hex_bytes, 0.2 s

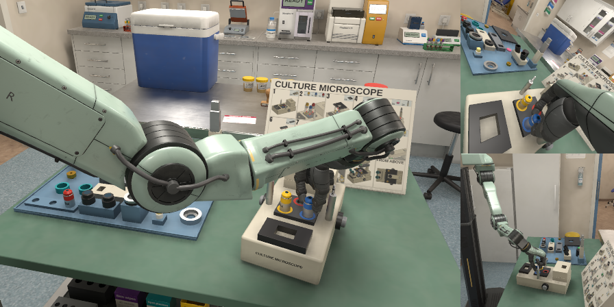R 186 443 656, 0 100 2, -28 -2 96, 6, tips 12 39 149, 27 75 151, 8 53 84, -13 51 74. Camera 561, 1 45 89, 100 -3 0

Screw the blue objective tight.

800800800800800800FFF8237FE8037DA7F8803800800800800800800
